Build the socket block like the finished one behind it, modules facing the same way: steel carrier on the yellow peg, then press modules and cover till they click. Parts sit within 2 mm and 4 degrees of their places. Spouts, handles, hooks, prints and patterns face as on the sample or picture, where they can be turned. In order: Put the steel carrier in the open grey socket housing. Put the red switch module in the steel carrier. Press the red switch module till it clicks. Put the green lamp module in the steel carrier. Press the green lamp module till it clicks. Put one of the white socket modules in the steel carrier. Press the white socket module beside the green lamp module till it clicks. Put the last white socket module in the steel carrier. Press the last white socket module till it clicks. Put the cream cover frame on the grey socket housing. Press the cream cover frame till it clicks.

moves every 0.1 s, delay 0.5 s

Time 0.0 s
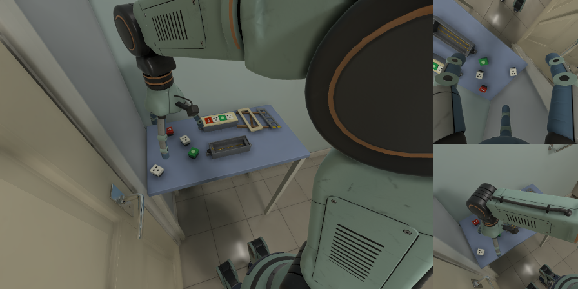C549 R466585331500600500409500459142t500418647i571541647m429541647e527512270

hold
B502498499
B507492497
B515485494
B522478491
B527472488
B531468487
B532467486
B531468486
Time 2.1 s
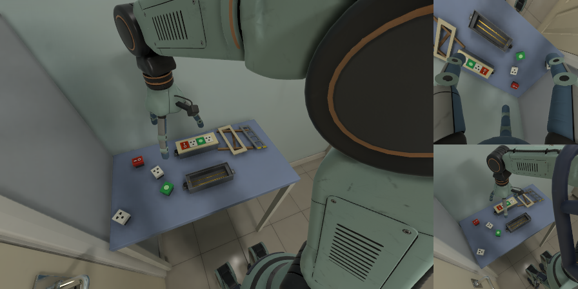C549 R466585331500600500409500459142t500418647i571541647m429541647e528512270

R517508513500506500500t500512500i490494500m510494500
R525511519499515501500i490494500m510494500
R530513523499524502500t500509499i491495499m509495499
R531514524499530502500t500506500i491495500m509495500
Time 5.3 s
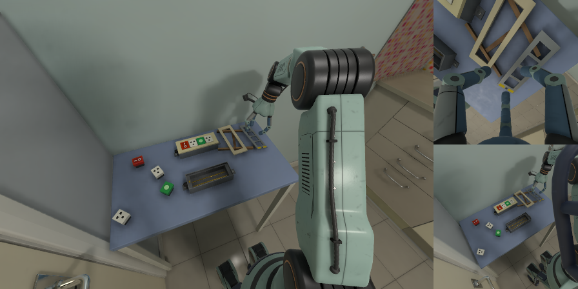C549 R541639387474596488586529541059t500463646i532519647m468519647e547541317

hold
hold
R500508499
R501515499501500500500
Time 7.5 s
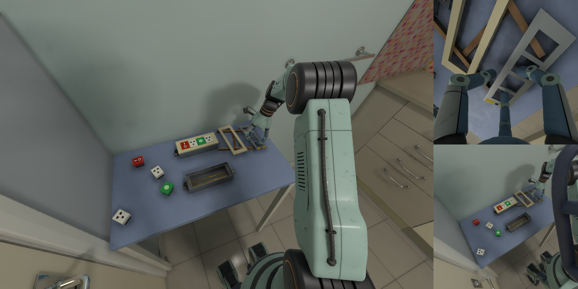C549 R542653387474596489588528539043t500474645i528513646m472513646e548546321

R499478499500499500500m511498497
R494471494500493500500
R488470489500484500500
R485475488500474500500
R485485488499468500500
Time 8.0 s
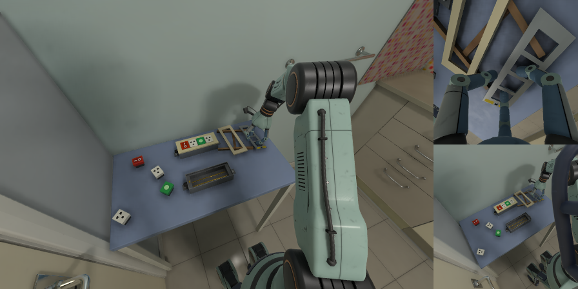C549 R542651387474596489588528539041t500475644i528512646m472512645e548546320

R486492489499465500500
R486494489499465500500
R486495488499465500500
R486497488499465500500
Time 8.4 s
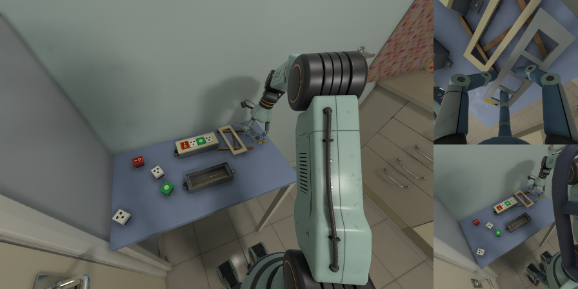C549 R539640384476596485580528553041t500475644i528512646m472512645e546541317

R486498488499465500500
R485498488499464501500
R485499487499464501500
R486500487499465500500
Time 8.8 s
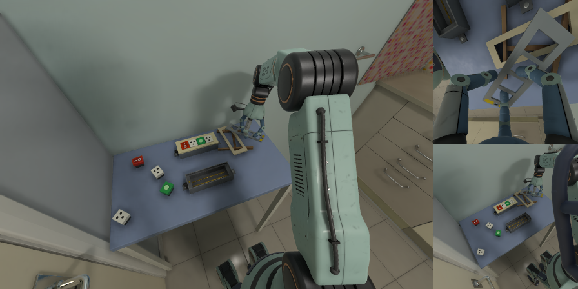C549 R532636378489596474537528589041t500475644i528512646m472512645e539539315

R486500487500465500500
R485500487499464501500
R485500486499465501500
R486499487499465500500
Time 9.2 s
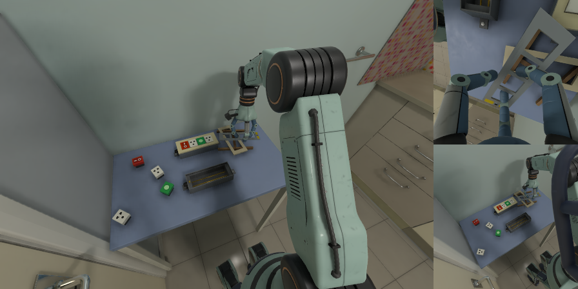C549 R527635373502596471492529595041t500475644i528512646m472512645e534538314

R486499487499465500500i488498497
R486500487499465501500
R486500486499465501500
R486499486499465501500i488498496
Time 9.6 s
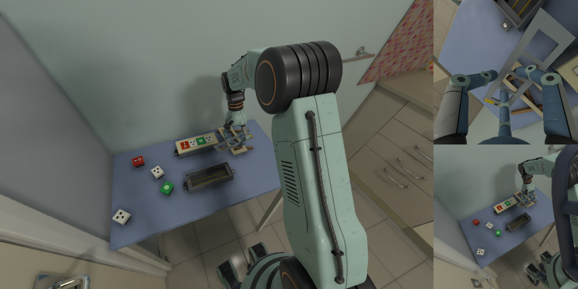C549 R520635367518596476439530574041t500475644i528512646m472512645e527534308

R486499486499465501500
R487500486499465501500
R487500486499465501500
R487500486499465501500
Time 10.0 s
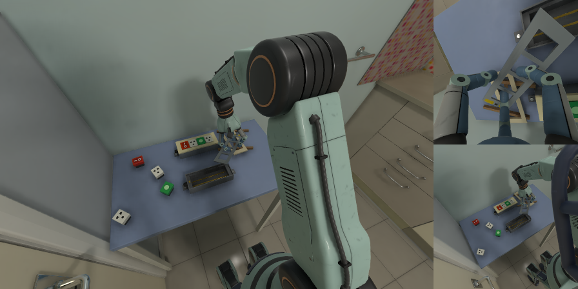C549 R514635361527595487410530532041t500475644i528512646m472512645e523529301

R487500486499465501500
R486500486499464501500
R487499487498465501500
R488499487498465501500
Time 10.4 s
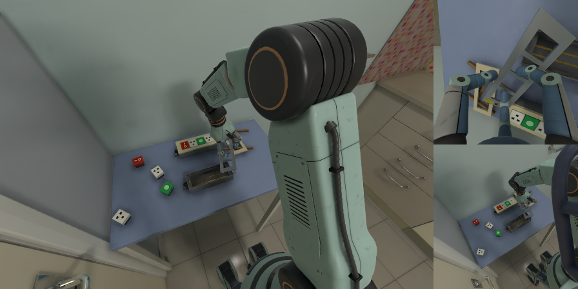C549 R509635356529596500405529488041t500475644i528512646m472512645e522525295

R488500487499465502500
R487500486499465502500
R487500487498464501500
R487501487498464501500
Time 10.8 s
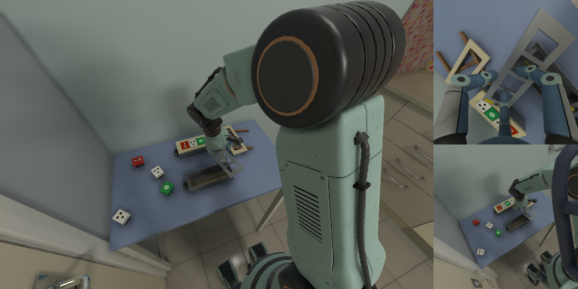C549 R503635351524596513424528441041t500475644i528512646m472512645e522520287

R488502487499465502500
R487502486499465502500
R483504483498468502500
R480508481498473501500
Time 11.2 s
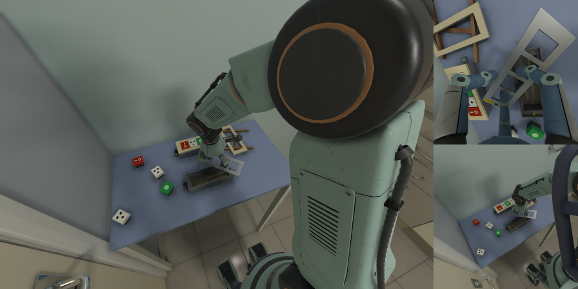C549 R496635345512597523472525407041t500475644i528512646m472512645e525516279

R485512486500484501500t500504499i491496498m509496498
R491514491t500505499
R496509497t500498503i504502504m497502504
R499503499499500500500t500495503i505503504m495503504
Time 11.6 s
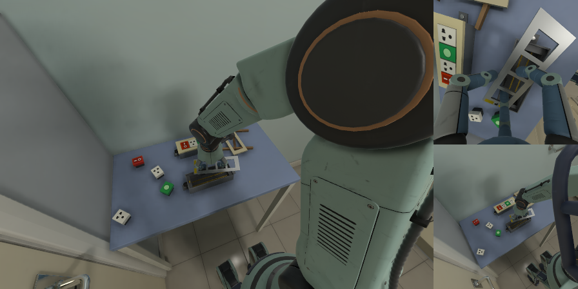C549 R491636340499597524515524404040t500476644i527512645m473512645e527514276

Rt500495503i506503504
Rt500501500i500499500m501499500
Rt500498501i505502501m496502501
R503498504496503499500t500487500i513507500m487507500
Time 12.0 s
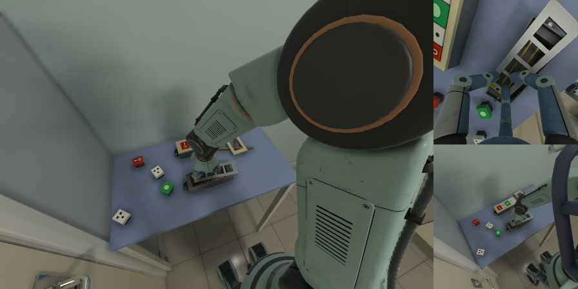C549 R485641334494597523534523409020t500480643i514509642m485509642e525514276

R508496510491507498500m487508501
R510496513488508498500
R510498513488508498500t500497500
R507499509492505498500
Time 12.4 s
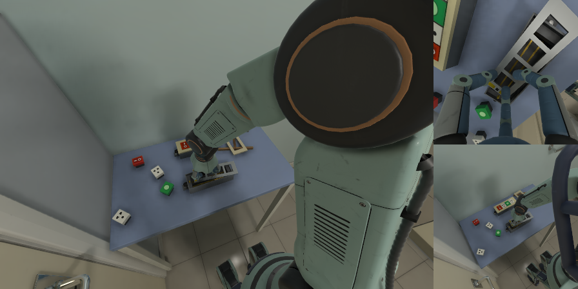C549 R485641334494597522534523409030t500476646i520511646m481511646e525515277

Rm499500500
hold
R500500499500500500500
R500500500
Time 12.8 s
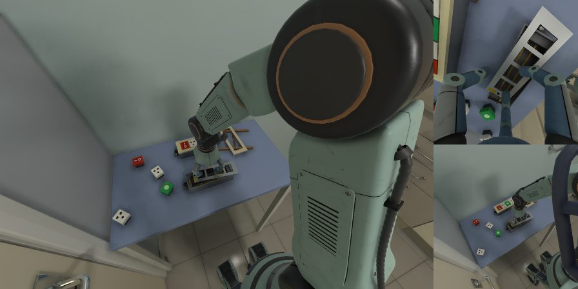C549 R489640338498600507524507403058t500462646i532518646m468519647e524517282

hold
hold
R500506500
R500512500500501499500
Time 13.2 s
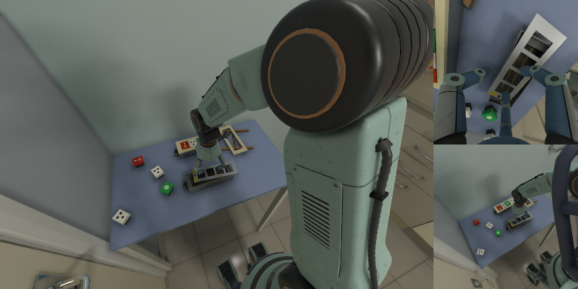C549 R490640339499600504523504403059t500462647i533518646m468519647e524518283

R500513500
R500511500500500500500
R500507500
hold
hold
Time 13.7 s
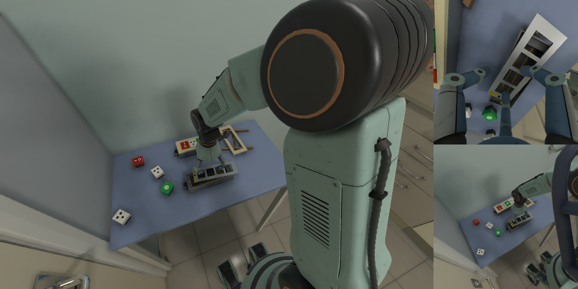C549 R490642339499600504522504403059t500462647i533518646m468519647e523519285

Rt500506500i495498500m506497500
Rt500512500i490495500m511494500
Rt500512500i490495500m511494500
Rt500500499i499500500m502499499
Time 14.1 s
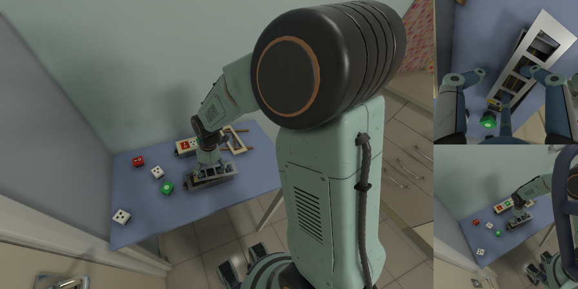C549 R490646339499600504522504403059t500462647i533518646m468519647e522520286

Rt500499499i495499498m506498497
Rt500502498i490496496m510496495
Rt500507498i487494496m513494495
Ri488495496
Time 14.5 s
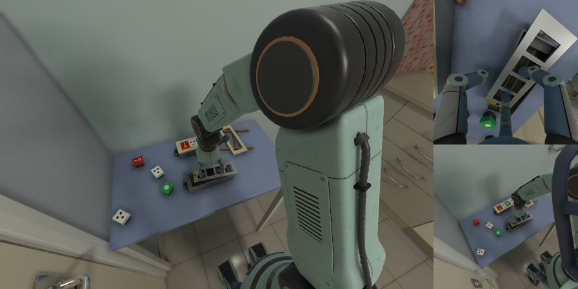C549 R490645339499600504522504403045t500472647i529515647m472515648e522520286

Rt500503499
hold
hold
hold
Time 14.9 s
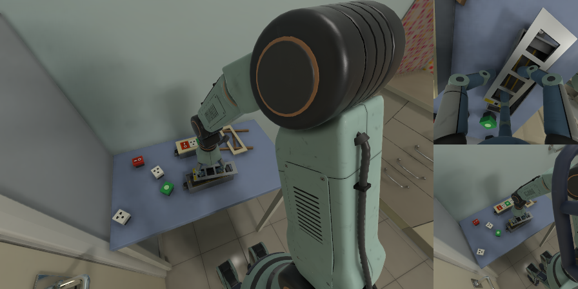C549 R490646339499600504522504403043t500474645i529514646m473512646e522520286

R499493499503498501500
R498487497506496502500
R494489492510494502500i488497496m513497496
R490495489512493503500
R488498487512493503500
R490499489510494502500
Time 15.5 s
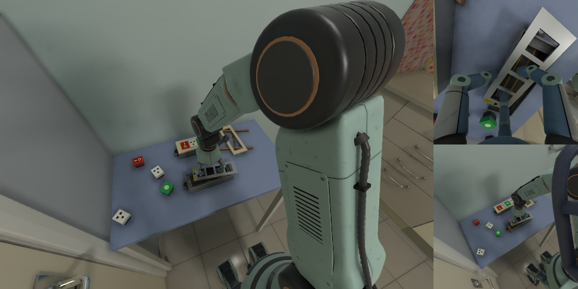C549 R490645339499600505523506403042t500475645i529513646m473512646e522519285

R494500494505496501500
R498500498
hold
Rm513498496
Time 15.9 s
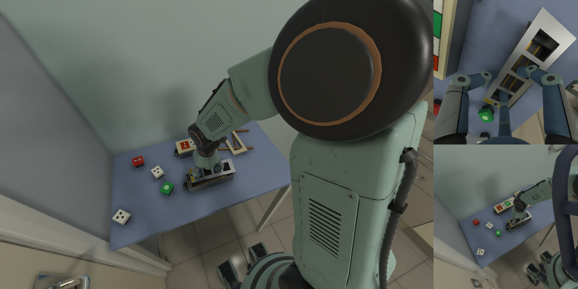C549 R486641335494597521532522408042t500475645i529513646m473512646e525515277

hold
hold
R500505499
R500509499
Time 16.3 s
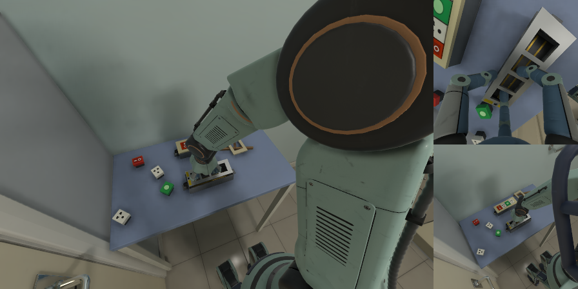C549 R484641334492596526535527410042t500475645i529513646m473512646e525514276

R500510499
R500509499t500501499i491498497m510498497
R500506500t500501500i497499499m503499499
R500503500t500499500i501500500m499501500
Rt500497500i502501500m497502500
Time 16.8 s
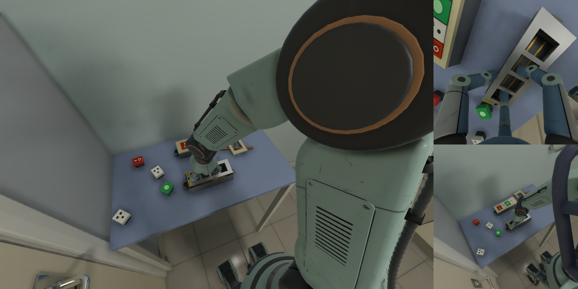C549 R484642334492596525535527410042t500475645i529513646m473512646e525515276

Rt500495500i504503500m496503500
Rt500490501i506506500m494505500
Rt500491502i502504501m496505501
Rt500493502
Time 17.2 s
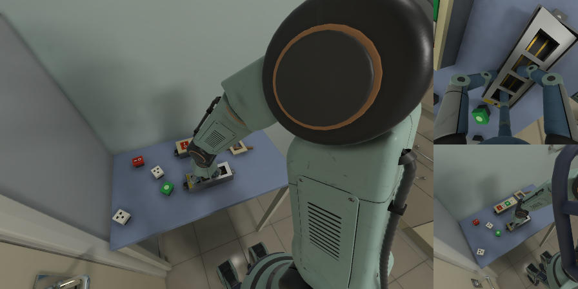C549 R484646334492596525535527410042t500475644i529514646m473512646e523516278

Rt500496501m500502500
hold
hold
R500489500i500501500
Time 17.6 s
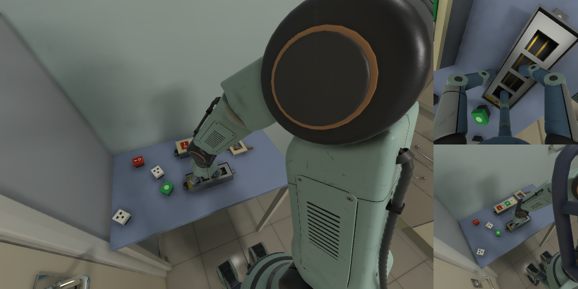C549 R484646334492596525535527410052t500469645i533516646m468515646e523516279

R497478501
R483474504
R466475508499500499500
R451483512496499498500
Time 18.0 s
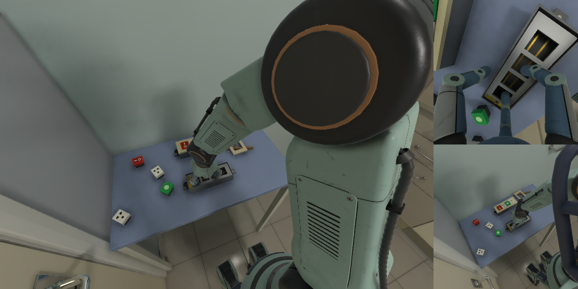C549 R484646334492596525535527410060t500462647i534519647m467519646e523516279

R444493513494498498500
R442498514493498498500
R440499514493498498500
R440500514493498498500
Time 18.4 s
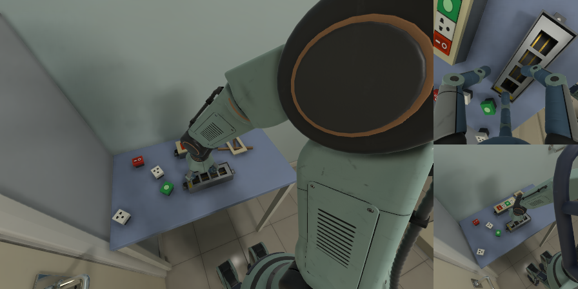C549 R476636336493597525535526410061t500462647i533519647m467519646e524515275

R441501514493498498500
R441501514493498498500
R441502514494498499500
R446506514495498500500
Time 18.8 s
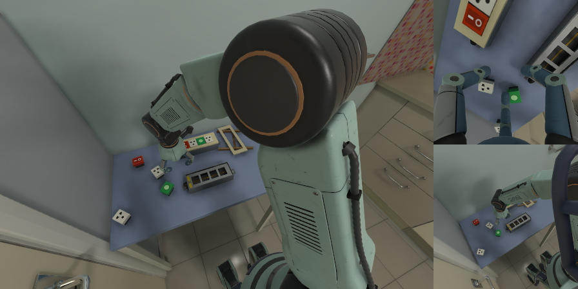C549 R455634341496599516538517409061t500462647i533519647m467519646e513521282

R453509512496498500500
R469512508
R484514504
R494508502
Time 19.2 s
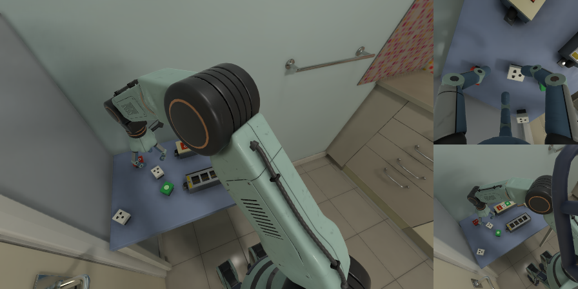C549 R430634346500600505541505409061t500462647i533519647m467519646e495537292

hold
hold
hold
R500500500
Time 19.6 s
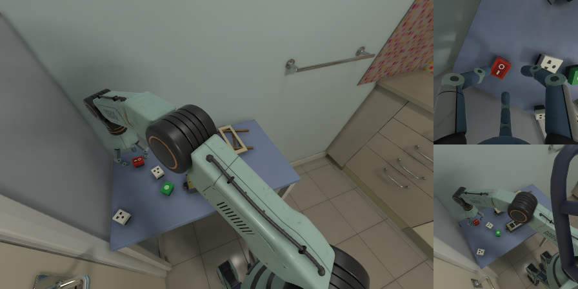C549 R413639350501600500543499410061t500462647i533519647m467519646e481558299

hold
hold
R500507501
R501515501
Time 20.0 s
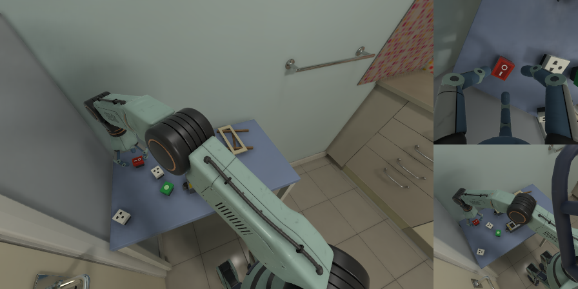C549 R412640350500600500543500410061t500462647i533519647m467519646e480560299

R501518501
R500515500t500506500i495497500m505498500
R500509500t500512500i489494500m510495500
Rt500512500i489494500m510495500
Rt500501500i498499499m501499500
Rt500503498i495497497m504497498
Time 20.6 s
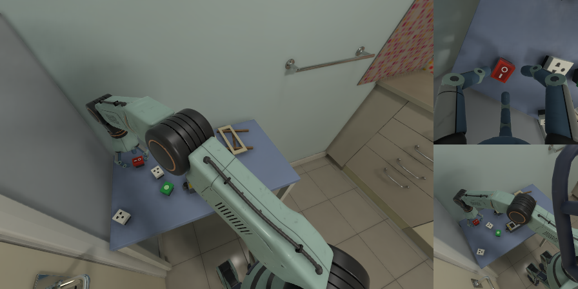C549 R412643351500600500543500410061t500462647i533519647m467519646e480561300

Rt500506497i491494496m509495497
R500498500t500509497i489493496m511494496
R501489500
R503478499500501500500
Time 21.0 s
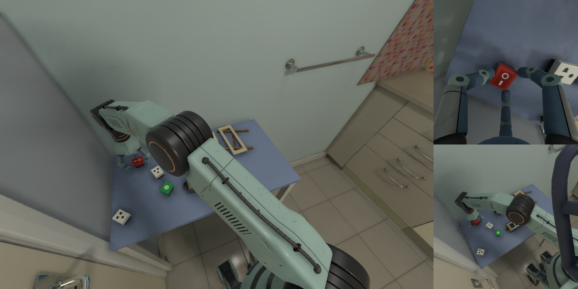C549 R412647351500600500543500410046t500470647i527516647m473516647e479563300

R511469495499507500500
R522465492499515500500i490494497
R532471489500525500500
R538483486500532499500
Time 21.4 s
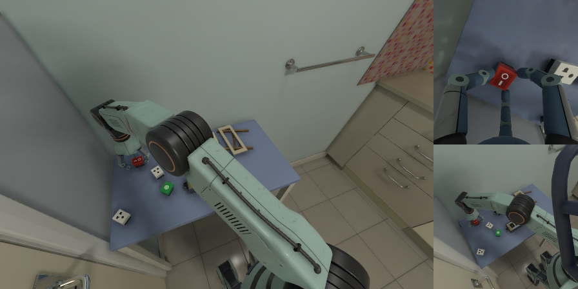C549 R412647351500600500543500410045t500470646i526515646m473515646e479563300

R540491485500535499500
R541496485500536499500
R542498485499537500500
R543499485499537500500
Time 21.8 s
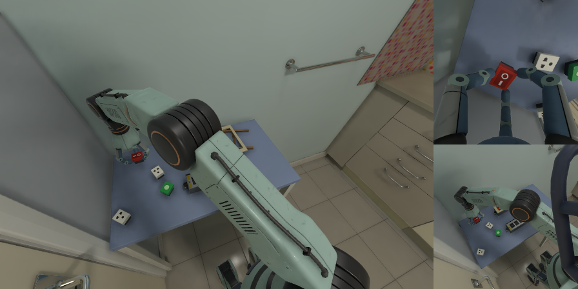C549 R417635349499600500532500405045t500470646i526515646m473515646e484552298

R543499485499536499500
R541500485500536499500
R541500485500536499500
R542501485499535499500
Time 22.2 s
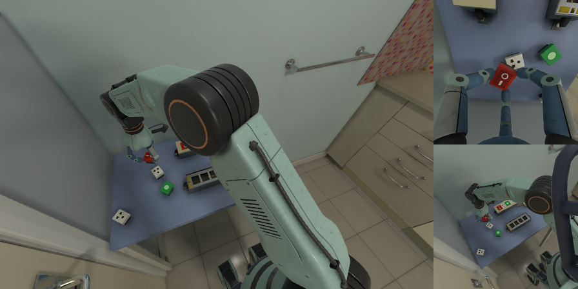C549 R434630342500600500482500402045t500470646i526515646m473515646e497535292

R542502485499531499500
R539505485499524499500
R528508489500513499500
R516510494500505499500
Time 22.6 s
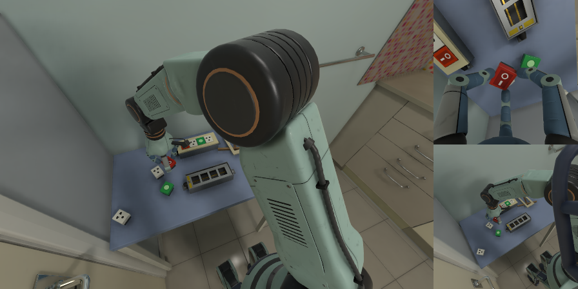C549 R452630336499600500433499426045t500470646i526515646m473515646e509524286

R506507498
hold
hold
R500500500
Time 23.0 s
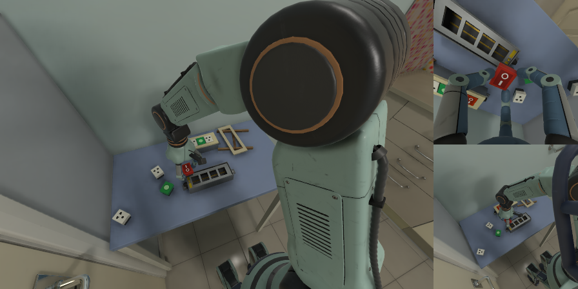C549 R472632328499600500406499465045t500470646i526515646m473515646e520517279

hold
hold
R501506500
R501513500501501500500
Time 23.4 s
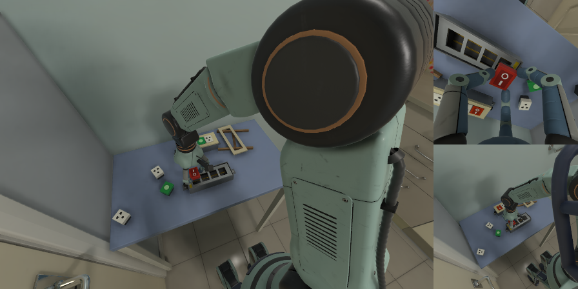C549 R474634327500600500406500467045t500470646i526515646m473515646e521517279

R501516500
R500516500
R500515500
R500512500t500506498i493495498m507495498
R500507500t500502499i498498499m502498499
Rt500499500i501501500m499501500
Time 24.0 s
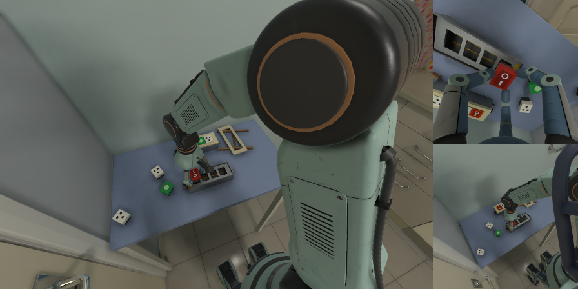C549 R475638327500600500405500468045t500470646i526515646m473515646e519518281

Rt500497500i503502500m497502500
Rt500496500i504502500m496502500
Ri503502500m497502500
Rm499501500
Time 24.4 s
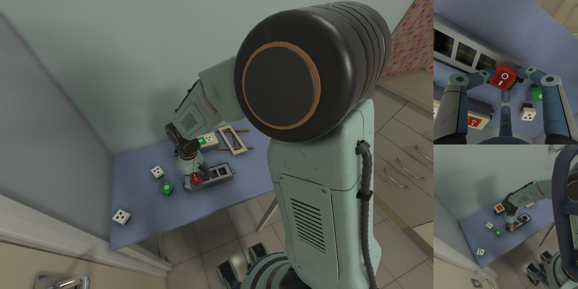C549 R475644327500600500405500468045t500470646i527515646m473515646e517520283

Rt500499500
R500499500i503501500
R500493500
R498487499t500499500i502501500m499500500
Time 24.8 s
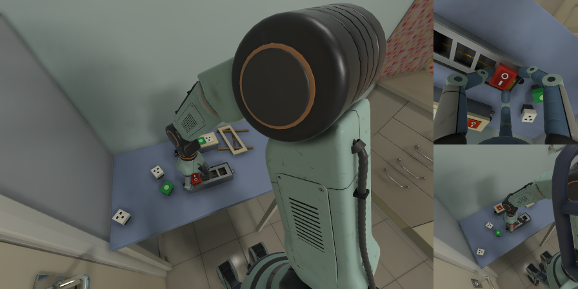C549 R475644327500600501405500468052t500466646i529517646m470517646e517520283

R491489497
R484495495m499501500
R483502495
R487506496
R493508497500500501500
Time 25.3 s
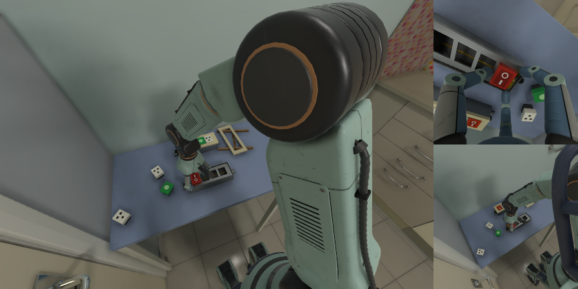C549 R475643327500600501405500468055t500465646i531518646m470518646e517519282

R498509499
R500511500
R500514500t500499501
R499514499
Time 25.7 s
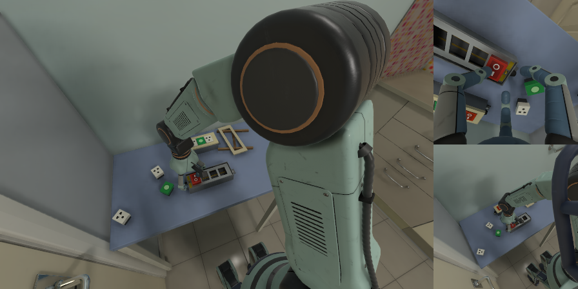C549 R469640326500600501405500468057t500464646i532518646m469518646e516519281

R498513499498500502500t500497503
hold
Rt500497504
R499511499t500495504i501501500m498501500
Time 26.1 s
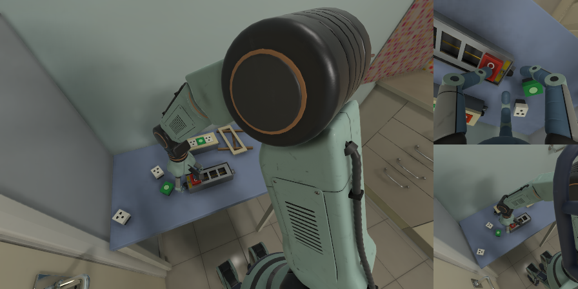C549 R467642326500600501405501468056t500465645i532518646m469518646e514520283

R499502499t500494504
R497492499498501504500
R489483497499510503500t500494502
R481477495500520502500t500499499
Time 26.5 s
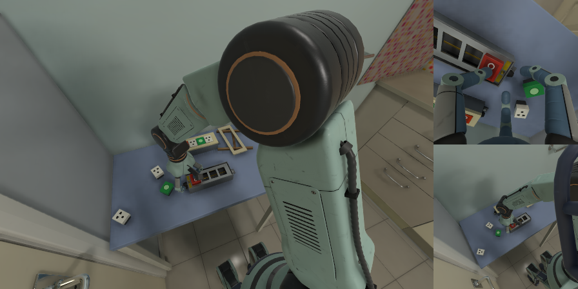C549 R467642326502600502405503468056t500465645i532518646m469518646e513521283

R474484494500528501500t500502498
R469493494499533501500t500503498
R468502493499534501500
R470508493500531500500
